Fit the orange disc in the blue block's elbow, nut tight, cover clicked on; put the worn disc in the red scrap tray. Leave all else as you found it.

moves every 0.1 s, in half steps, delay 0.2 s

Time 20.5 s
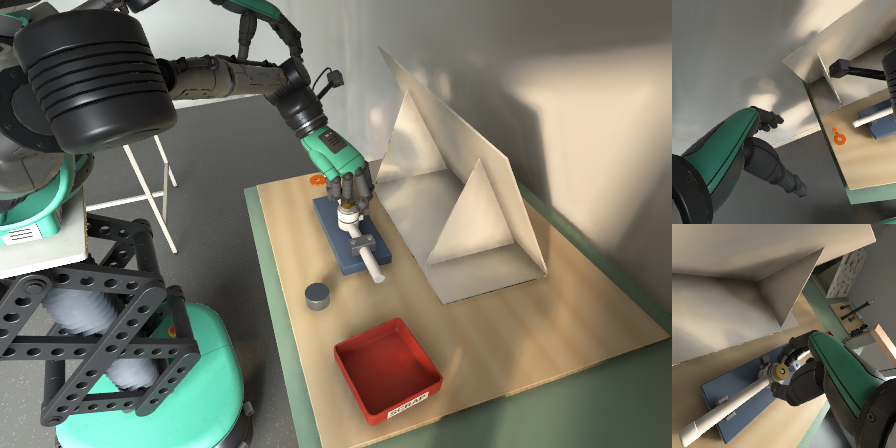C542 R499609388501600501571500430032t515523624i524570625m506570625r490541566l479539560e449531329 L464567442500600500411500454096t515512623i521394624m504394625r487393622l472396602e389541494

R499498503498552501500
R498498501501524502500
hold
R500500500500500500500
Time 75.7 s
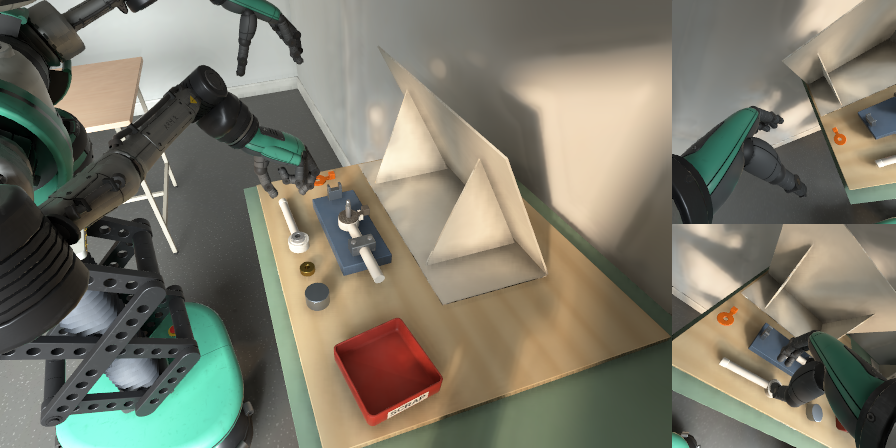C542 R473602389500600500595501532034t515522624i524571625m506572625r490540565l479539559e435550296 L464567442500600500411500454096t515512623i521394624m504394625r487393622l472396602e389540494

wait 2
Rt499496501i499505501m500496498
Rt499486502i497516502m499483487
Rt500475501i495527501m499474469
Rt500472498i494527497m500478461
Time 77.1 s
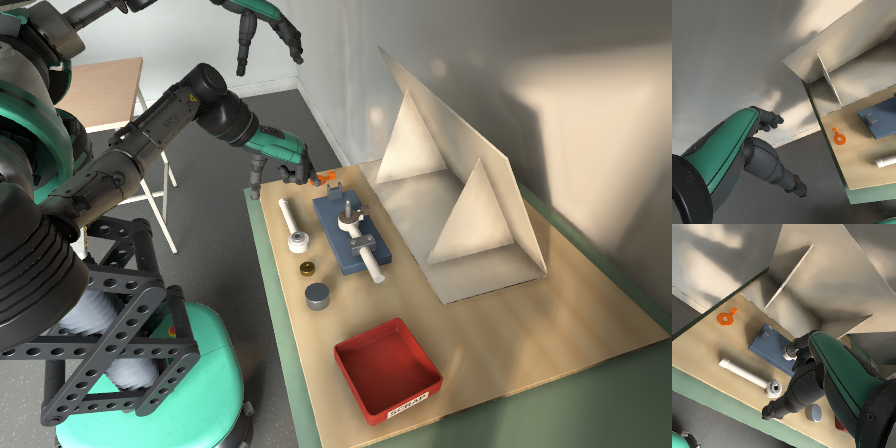C542 R473602389499600499594501535061t515494624i515597626m506543574r490540566l479539560e435550296 L464567442500600500411500454096t515512623i521394624m504394625r487393622l472396602e389540494

R554498502501426502500t500511500i500496498
R564498500503416501500t500512500i500494499
R566498500504416499500t500514500i500488500e512494510
R564496500502418499500t500511500i500487500e530484530
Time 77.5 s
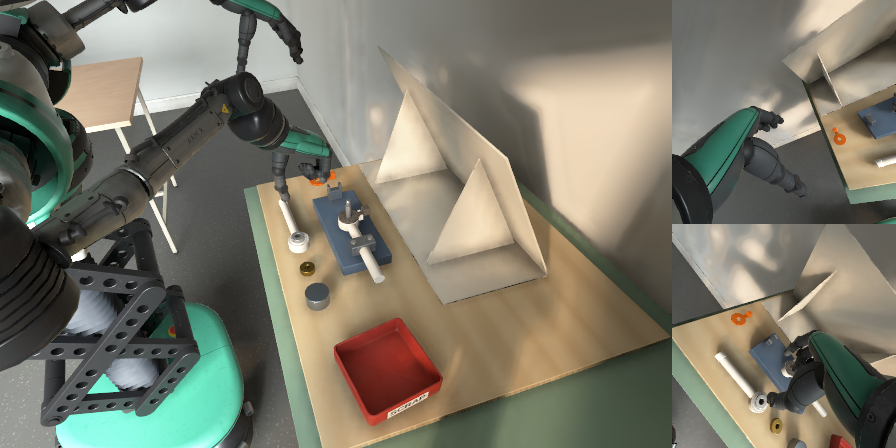C542 R482602390499600498572502569042t515509624i515589625m506543574r490540566l479539560e433553294 L464567442500600500411500454096t515512623i521394624m504394625r487393622l472396602e389540494

R562494501502418499500t500509500i500488500
R562494501503418501500t500502500i500492500
R560498502502420499500t502517496i502481496m500500498r500500499l500501499
R556502503504424499500t501501500i500497500m500500501r499500500l500501500
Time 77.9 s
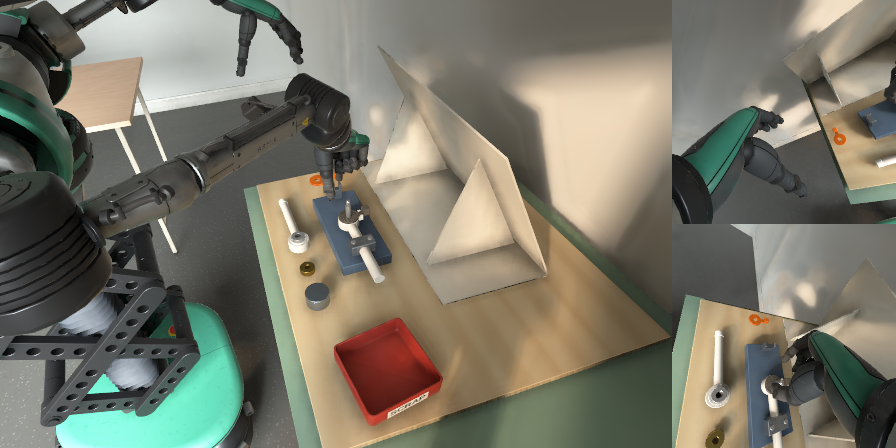C542 R497601389499600498512502599020t515523624i515573625m506543574r490540566l479539560e442548304 L464567442500600500411500454096t515512623i521394624m504394625r487393622l472396602e389540494

R542504504504442501500t501508498i501492498m500500501
R524506502503466501500t502524491i503477491m500500498r500500498l500500498
R511506500502484499500t500502500i500498500m500501500r501500500l500499500
R502502499t499488503i499512504m500500501r500500501
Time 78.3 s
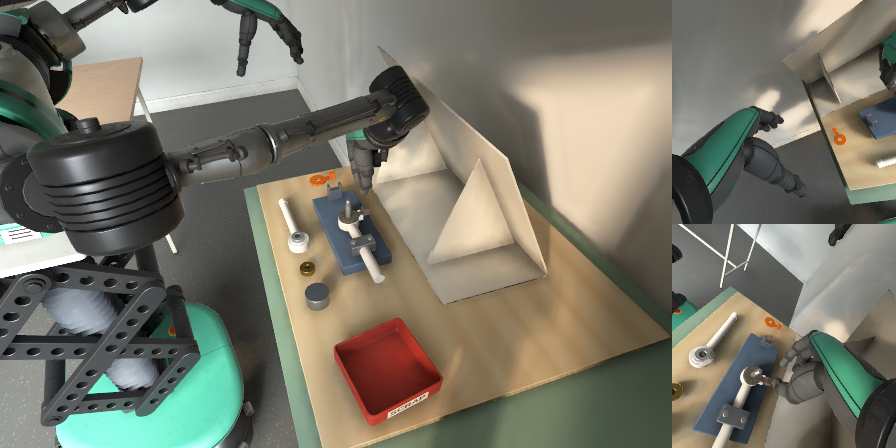C542 R506602390499600500472499596005t516532623i516562623m506543574r490540566l479540559e450547316 L464567442500600500411500454096t515512623i521394624m504394625r487393622l472396602e389540494

hold
Ri499507502
hold
hold
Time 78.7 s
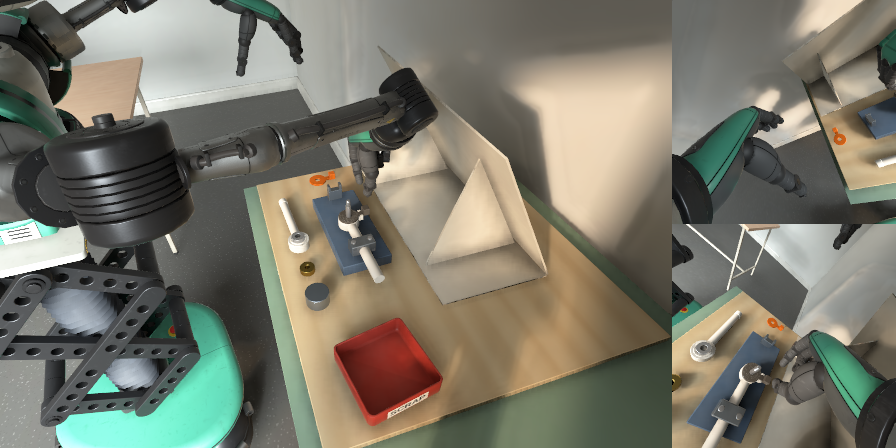C542 R506602390499600501468499595012t515528624i516567625m506543574r490540566l478539559e451548319 L464567442500600500411500454096t515512623i521394624m504394625r487393622l472396602e389540494

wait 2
R501504497497500499500
R501512497497502499500
R503522497e503500501
R502532495e503502501
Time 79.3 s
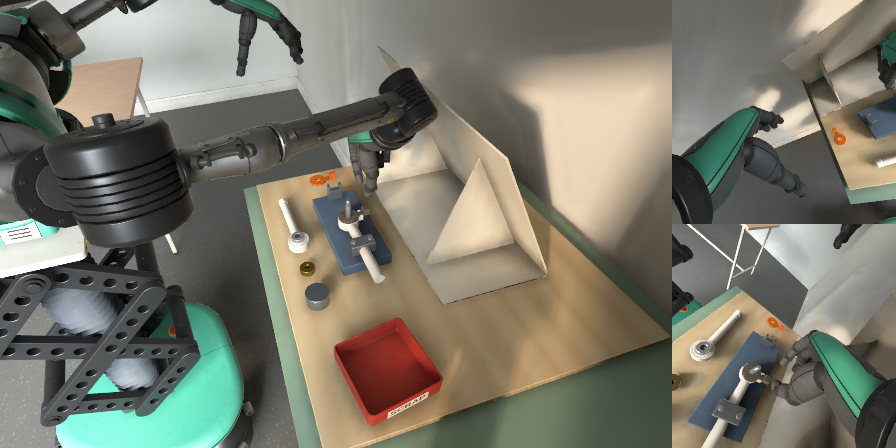C542 R507603390499600500468500595015t515526624i515568626m506543575r490540566l478539559e451547319 L464567442500600500411500454096t515512623i521394624m504394625r487393622l472396602e389540494

R501538497
R499540498
R500532500
R500526500
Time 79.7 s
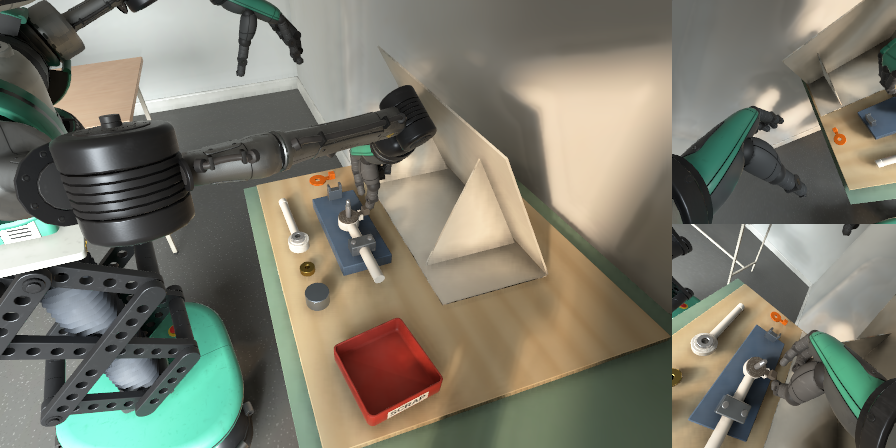C542 R507609389500600500469500595015t515526624i515568626m506543575r490540566l478539559e452548320 L464567442500600500411500454096t515512623i521394624m504394625r487393622l472396602e389540494

R500518500
R499510498
hold
hold
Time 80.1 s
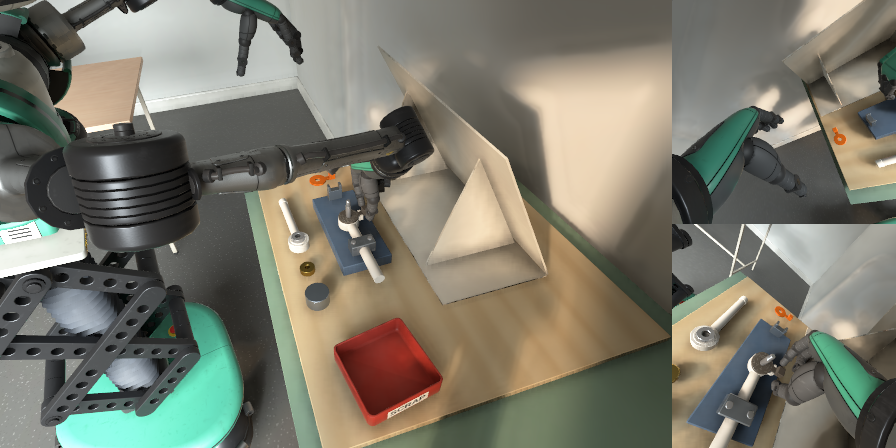C542 R507615389499600500469500595015t515526624i515568626m506543575r490540566l478539559e453550320 L464567442500600500411500454096t515512623i521394624m504394625r487393622l472396602e389540494

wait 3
Rt500504501i500494500
hold
Rt499505500i500494500
R498500501t500506500i500497500
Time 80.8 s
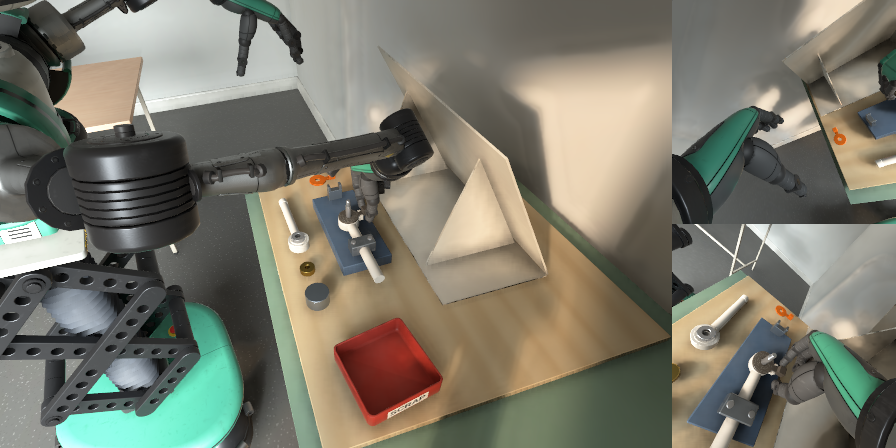C542 R507616389500600500469500595011t515528625i515565626m506543574r490540566l478539559e452551320 L464567442500600500411500454096t515512623i521394624m504394625r487393622l472396602e389540494

Rt500506499i500498499
R500500500t500505500i500499499
Rt500505500
Rt499500500
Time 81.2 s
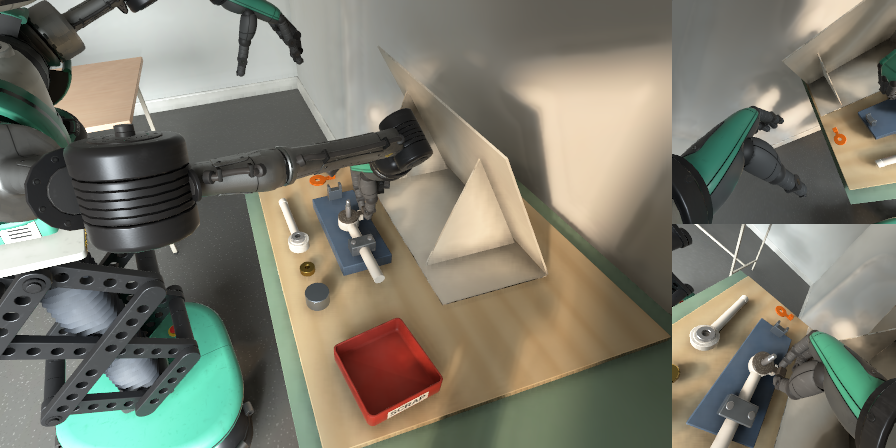C542 R507616389500600500469500595003t515534624i515562626m506543574r490540566l478539559e452551320 L464567442500600500411500454096t515512623i521394624m504394625r487393622l472396602e389540494

Rt500503499i501494499m500500499
R499498503t501507497i502490497m500500497r500500497l501501498
R499496503t501511496i502488496
R500492500m500500497r500500497l501501497
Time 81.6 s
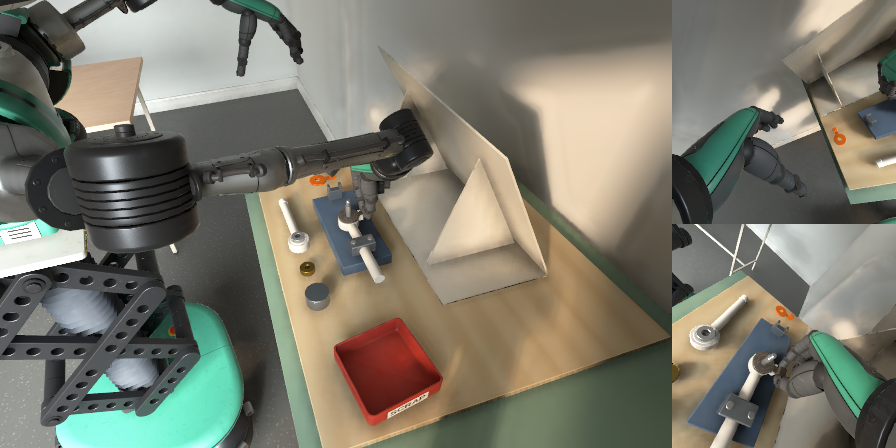C542 R507616389500600500469500595002t515536624i515562626m506544574r490540566l478539559e452551320 L464567442500600500411500454096t515512623i521394624m504394625r487393622l472396602e389540494

R499484498m500500497r500500497
R500476500m500500497l500500498
R498468501m500500497r500500497l500500498
R500462500
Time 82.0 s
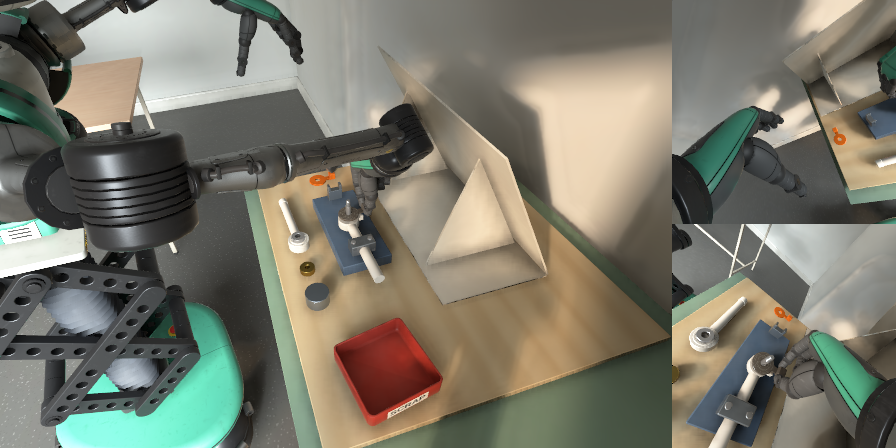C542 R507613390500600500469500595001t515536624i516560625m506544570r490540562l479540556e452550320 L464567442500600500411500454096t515512623i521394624m504394625r487393622l472396602e389540494

R500456494m500500497r500501497l500501498
R500454483500502500500
R504464458500506500500t502511497m500500497r500501498l500501498
R507478431500510500500
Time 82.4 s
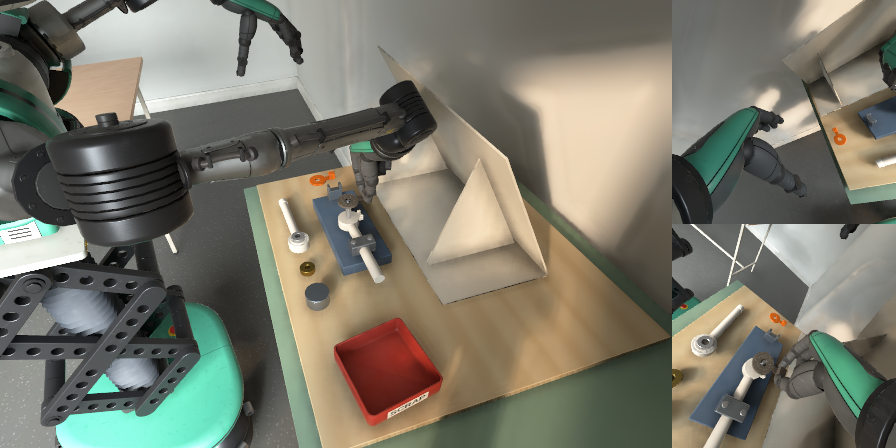C542 R507605389500600500469500595001t515536624i516560625m506544567r490541559l478541553e451547319 L464567442500600500411500454096t515512623i521394624m504394625r487393622l472396602e389540494

R510492409500514500500m500501498r500501498l500501498
R509498397500514500500
R510502392500514500500
R512500392500516500500
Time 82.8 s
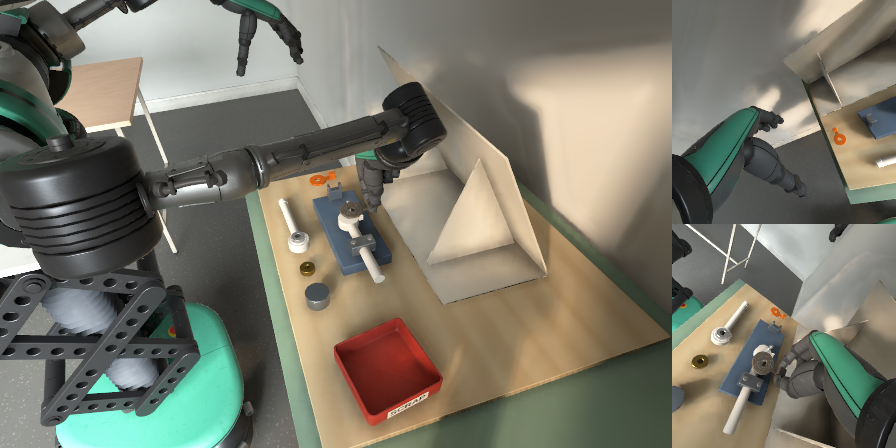C542 R509601370500600500478500598001t516536624i516560625m507545564r490542556l478542551e445548308 L464567442500600500411500454096t515512623i521394624m504394625r487393622l472396602e389540494

R512500392498516501500
R510500392498514501500
R512500392498514501500
R512504392498516501500
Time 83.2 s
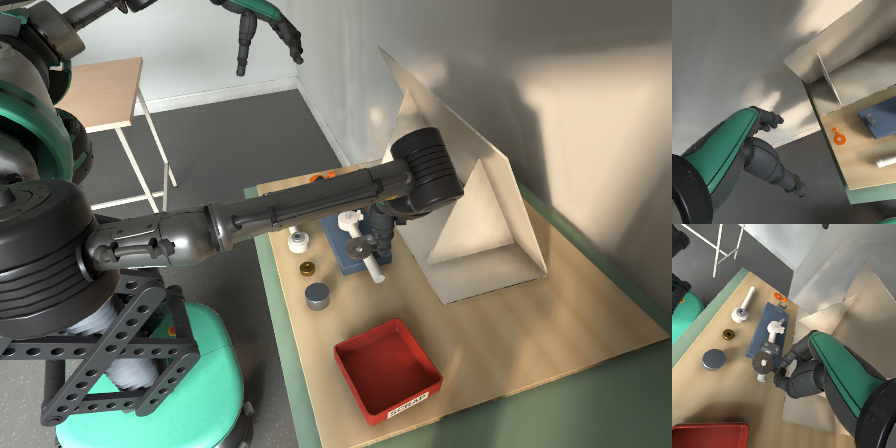C542 R511601350500600500488500599001t516536624i516560625m507545564r490542556l478542551e440551301 L464567442500600500411500454096t515512623i521394624m504394625r487393622l472396602e389540494

R510516399500516500500
R509532407500514500500
R508548423498510501500
R508554440498508501500
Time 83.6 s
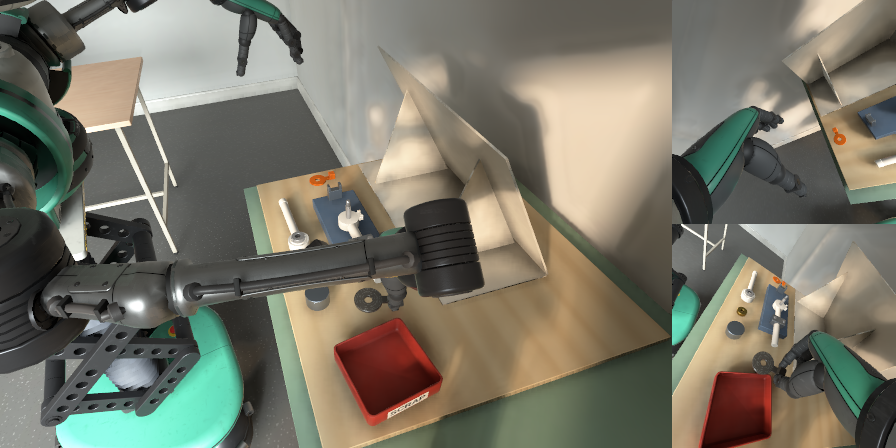C542 R514604327501600501500499600001t516536624i516560625m507545564r490542556l478542551e435555296 L464567442500600500411500454096t515512623i521394624m504394625r487393622l472396602e389540494

R503542463
R502526482
R502510493
hold
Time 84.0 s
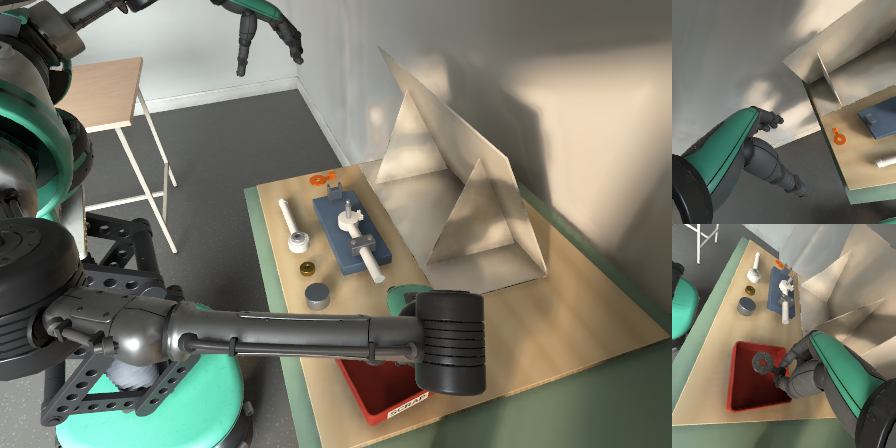C542 R515614316500600500505500600001t516536624i516560625m507545564r490542556l478542551e435557296 L464567442500600500411500454096t515512623i521394624m504394625r487393622l472396602e389540494

hold
R498500501500502500500
hold
hold
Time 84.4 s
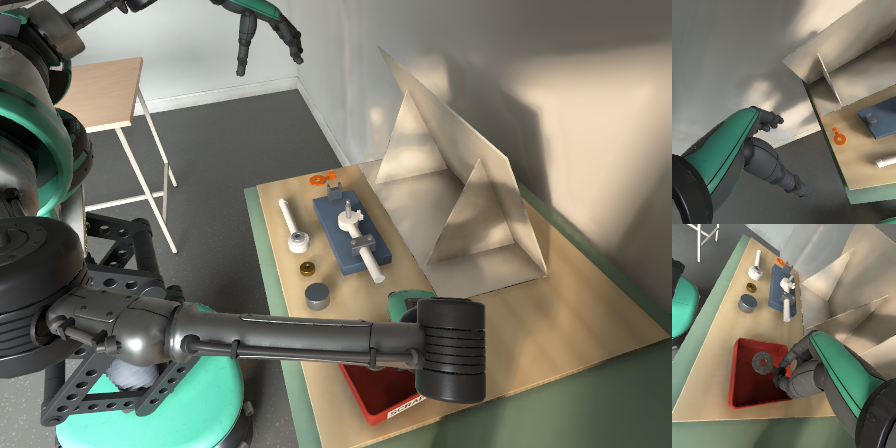C542 R515614315500600500505500600001t516536624i516560625m507545564r490542556l478542551e436557296 L464567442500600500411500454096t515512623i521394624m504394625r487393622l472396602e389540494

hold
R501500502
R501506502
R501514502
R501522502
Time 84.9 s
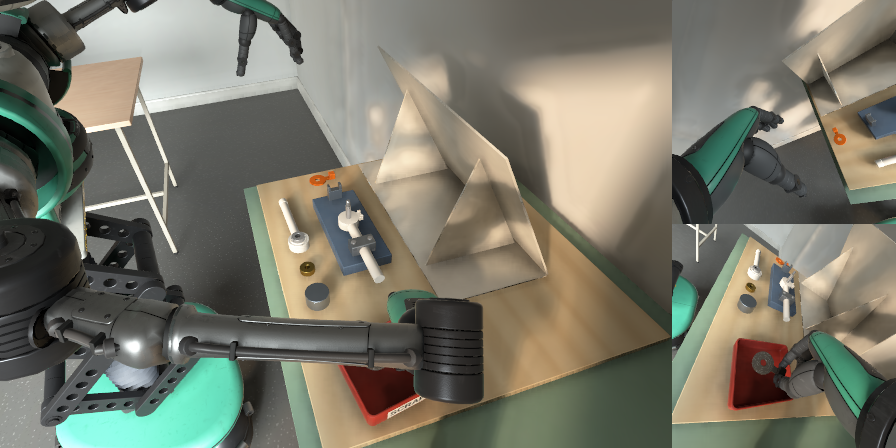C542 R515615316500600500505500600001t516536624i516560625m507545564r490542556l478542551e436557296 L464567442500600500411500454096t515512623i521394624m504394625r487393622l472396602e389540494

R501530502
R498532501
R498526501
R500520500
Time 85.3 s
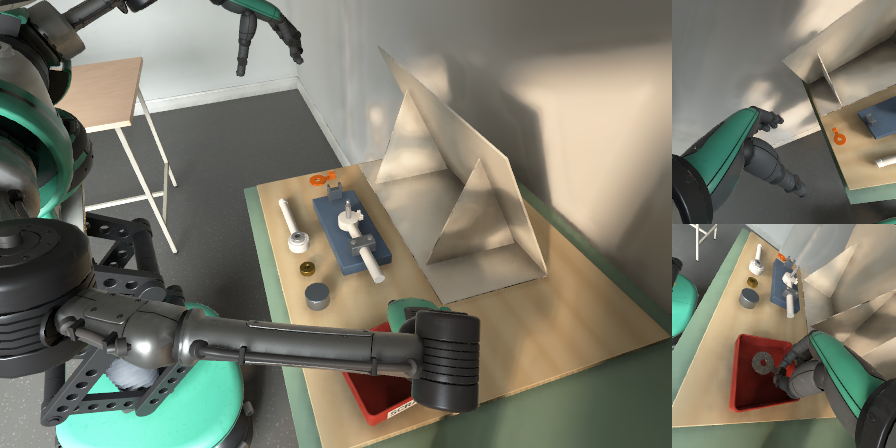C542 R515620316500600500505500600001t516536624i516560625m507545564r490542556l478542551e436558297 L464567442500600500411500454096t515512623i521394624m504394625r487393622l472396602e389540494

R500514500
R500508500e503492503
R500502500
hold
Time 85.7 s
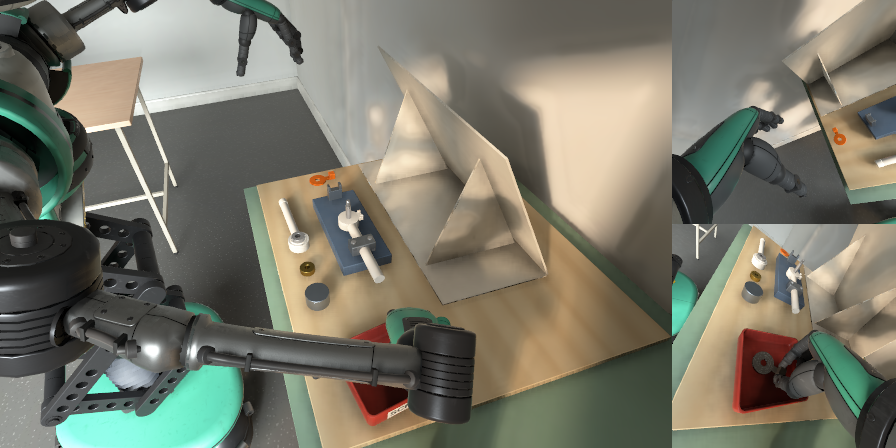C542 R515625316500600500505500600001t516536624i516560625m507545564r490542556l478542551e437558298 L464567442500600500411500454096t515512623i521394624m504394625r487393622l472396602e389540494

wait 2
Rt501506498i501495499
Rt500501500i500499500
Rt500499500i500501500
Rt500498500i500501500
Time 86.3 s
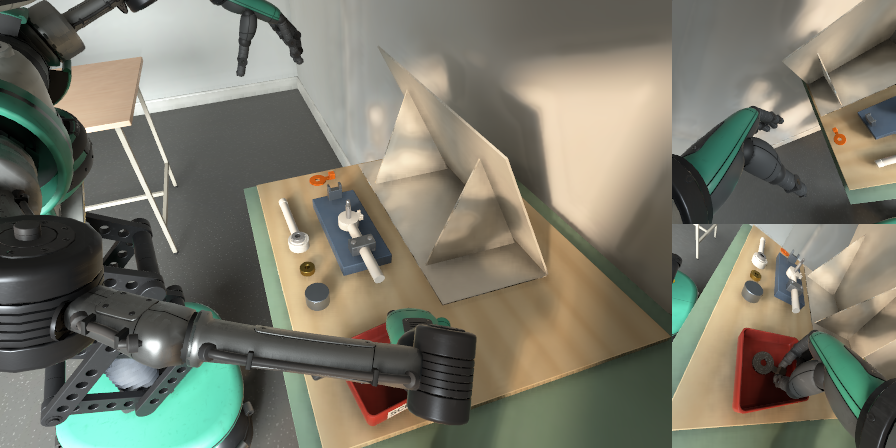C542 R515625316500600500505500600002t516536624i516561625m507545564r490542556l478542551e438557298 L464567442500600500411500454096t515512623i521394624m504394625r487393622l472396602e389540494

Rt500498500i500502500
R500498500t500497500i500503500
R500490500t500490500i499510500m500500502r500500503l500499503
R498480501t500489500m500499507r500499503
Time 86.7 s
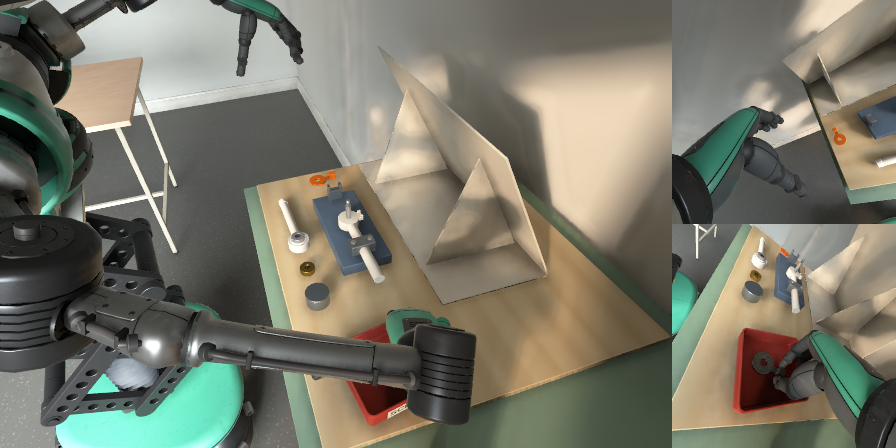C542 R515625316500600500505500600005t515534624i516563625m507545564r490542556l478542551e438557298 L464567442500600500411500454096t515512623i521394624m504394625r487393622l472396602e389540494

R499462503i500505500m500500506r500498507l501498506
R499446509i500501500m500500506r500499505l500499503
R496432523500498500500m500499504r500500504l500500503
R491428539498496501500m500500502r500500502l500500502
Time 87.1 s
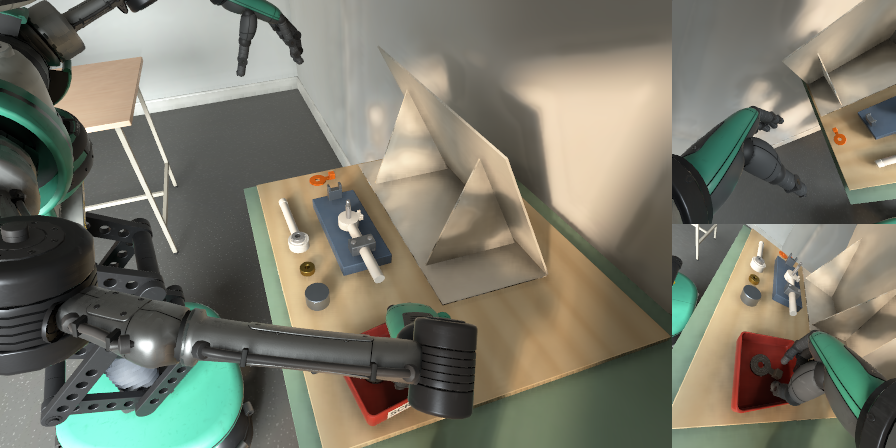C542 R515619316500600500505500600020t515523625i515572626m507544570r490540562l478540556e436556296 L464567442500600500411500454096t515512623i521394624m504394625r487393622l472396602e389540494

R486436560498494501500m500500502r500500502
R484448578500492500500r500500502
R480468590501492502500l501500501
R478484597501490502500
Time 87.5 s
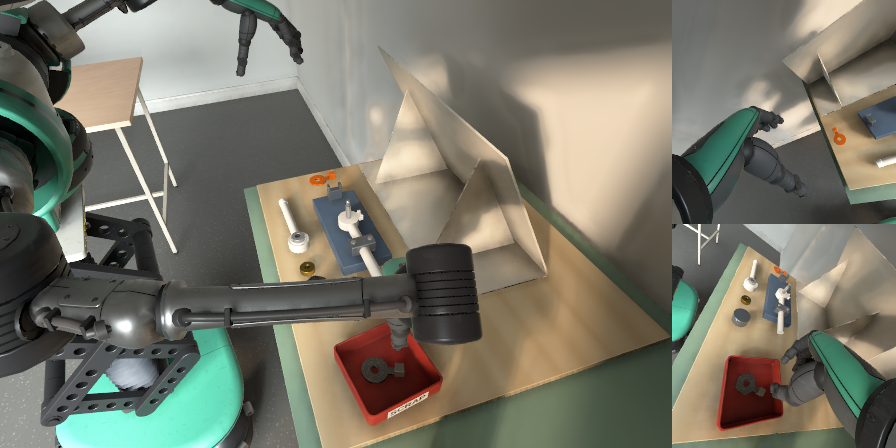C542 R513606324500600499503501600021t515522624i515572626m507544573r490540565l478540558e434555295 L464567442500600500411500454096t515512623i521394624m504394625r487393622l472396602e389540494

R477494602502490499500
R478498604502490499500l500499501
R478500604502492499500
R476500604500492500500
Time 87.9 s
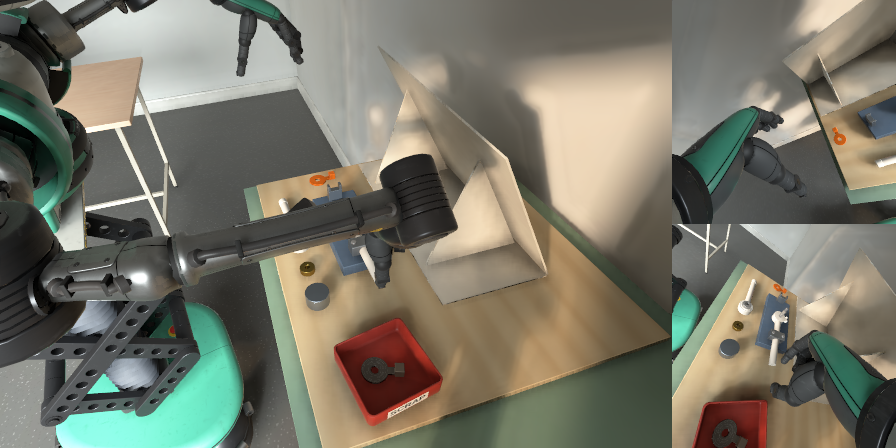C542 R508602347500600499495501600021t515522624i515572626m507544574r490540566l479540559e435551296 L464567442500600500411500454096t515512623i521394624m504394625r487393622l472396602e389540494

R475500603500490500500
R478500604503490501500
R478500604502490499500
R478500604502492499500
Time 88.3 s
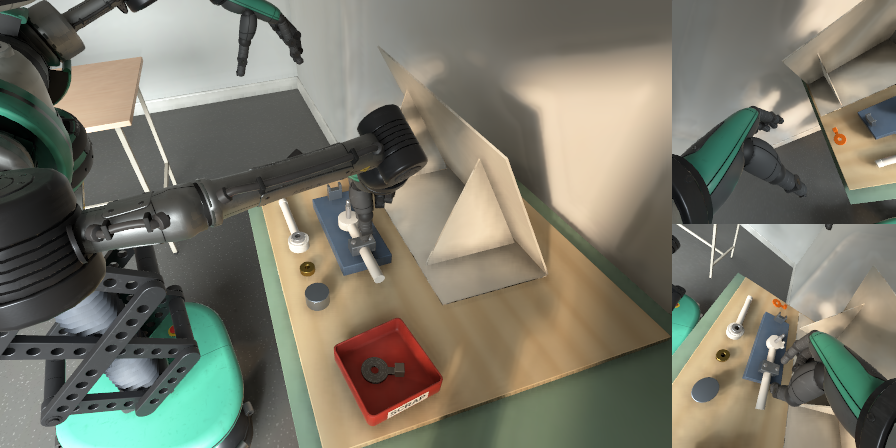C542 R504602367500600498489502599021t515522624i515572626m507544574r490540566l479539560e439547301 L464567442500600500411500454096t515512623i521394624m504394625r487393622l472396602e389540494

R478500604502492499500
R478500604502490499500
R478500604502490499500
R478500604502492499500
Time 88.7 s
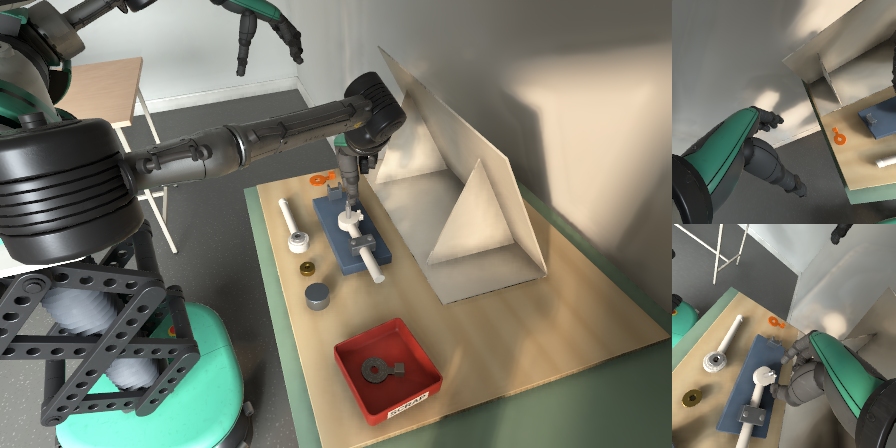C542 R499602392500600499481501598021t515522625i515572626m507544574r490540566l479539560e447541315 L464567442500600500411500454096t515512623i521394624m504394625r487393622l472396602e389540494

R478502604502492499500
R479508601502490499500
R480526592502492499500
R483544581502492499500
